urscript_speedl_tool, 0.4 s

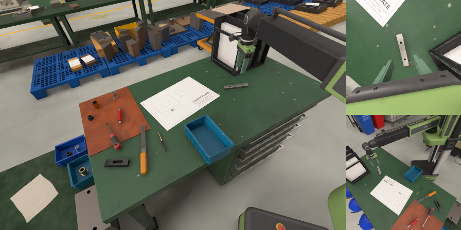R 345 542 840, 0 100 0, -11 0 99, 59. Camera 678, -6 73 68, 100 8 0

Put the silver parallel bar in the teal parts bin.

speedl(in_tool([0.000, 0.000, 0.100, 0.00, 0.00, 0.00]), a=5)
rq_move(119)
